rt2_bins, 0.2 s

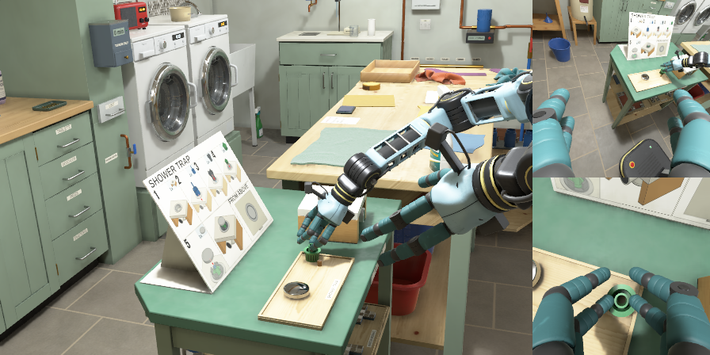R 580 -279 63, 60 7 -80, 11 -99 0, 20, tips 18 -19 130, 19 16 130, -19 17 129, -19 -17 129. L 387 348 403, 61 -58 -54, -56 -80 23, 112, tips 19 66 131, 19 -66 131, -19 -66 131, -19 66 131. Base. Camera 442 1080 726, 16 -93 -34, -99 -15 -4

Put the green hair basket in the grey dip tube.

0 128 128 128 128 128 128 188 128 125 129 128 134 130 128 133 130 128 122 130 128 128 128 128 128 128 0 128 128 128 128 128 128 128 128 128 128 128 128 128 128 128
